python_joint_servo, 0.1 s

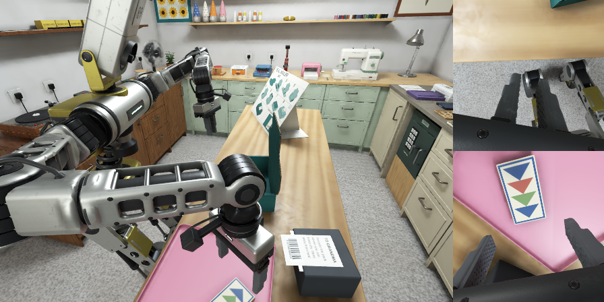R joints 119 64 -121 89 -78 86 -26, 458 -401 105, 0 0 -100, -73 69 0, 83. L joints 115 47 -99 132 -78 81 -121, 330 130 136, 12 -6 -99, -42 -91 0, 20. Torso joints 376. Base. Camera 465 -660 514, -9 86 -51, 100 9 -2
right.servo_j([2.078, 1.124, -2.114, 1.548, -1.357, 1.495, -0.457])
right.gripper.move(0.083)
left.servo_j([2.003, 0.817, -1.733, 2.299, -1.363, 1.421, -2.119])
left.gripper.move(0.020)
torso.move(0.376)
base.move(0.000, 0.000, 0.000)

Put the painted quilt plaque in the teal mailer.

right.servo_j([2.064, 1.145, -2.120, 1.560, -1.372, 1.477, -0.464])
